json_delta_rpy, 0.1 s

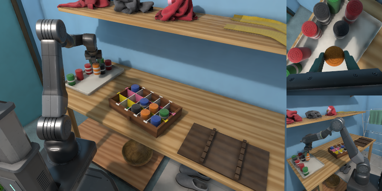R 684 87 126, 32 12 -94, 35 -94 0, 51. Base. Camera -441 -540 768, 78 19 -60, 24 -97 1

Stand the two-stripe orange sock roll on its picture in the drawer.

{"arm": {"position": {"x": -8.9, "y": -19.2, "z": 8.6}, "grip": 0.33}}
